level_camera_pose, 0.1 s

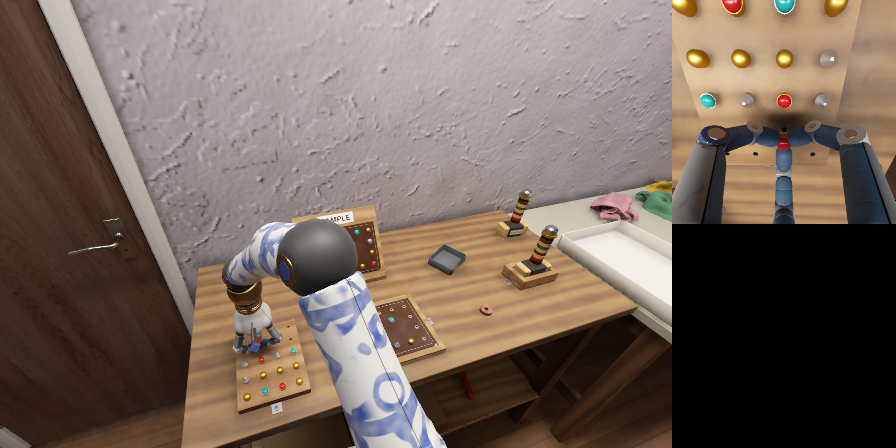R -197 695 457, 1 100 0, -98 1 22, 11, tips 0 -13 131, 12 6 131, -12 7 131. Base. Camera 729, 0 57 82, 100 0 0
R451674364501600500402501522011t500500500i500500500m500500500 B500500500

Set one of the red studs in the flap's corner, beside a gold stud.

R456670364501600500402501522000t500508495i489494492m511494492
